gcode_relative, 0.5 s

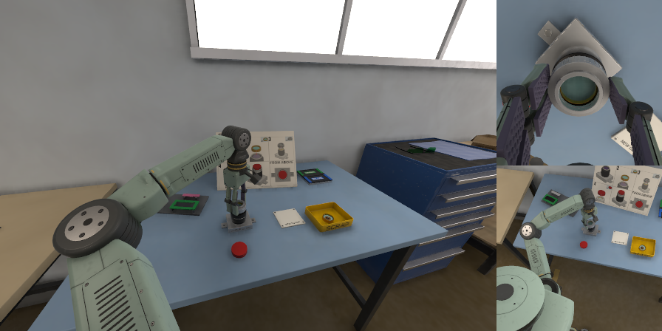R 735 -37 94, 0 0 -100, 78 -63 0, 56. Base. Camera 247 -12 476, 90 -11 -42, -13 -99 0

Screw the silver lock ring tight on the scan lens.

G91 G1 X0.3 Y0.6 Z-0.2 A0.1 B-0.1 C-59.8 S50.3
